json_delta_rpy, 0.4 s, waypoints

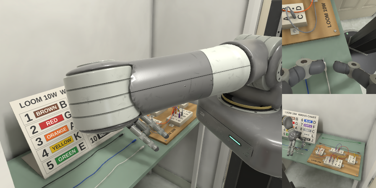R 247 -313 88, -56 -10 -82, -32 94 11, 14, tips 0 -19 158, 30 125 157, 0 17 160, -30 124 157. Base. Camera 464 377 562, -27 -88 -38, -96 29 1

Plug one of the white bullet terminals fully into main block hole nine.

{"arm": {"position": {"x": 28.5, "y": 15.2, "z": -33.7}, "rotation": {"roll": -1.8, "pitch": 8.7, "yaw": 5.8}, "thumb": {"thumb_x": 0.0, "thumb_y": 0.4, "thumb_z": 0.0}, "index": {"index_x": 0.0, "index_y": 0.2, "index_z": 0.4}, "middle": {"middle_x": 0.0, "middle_y": -0.3, "middle_z": -0.1}, "ring": {"ring_x": 0.0, "ring_y": 0.1, "ring_z": 0.4}}, "base": {"forward": 0.1, "left": 0.0, "turn_left": 0.0}}
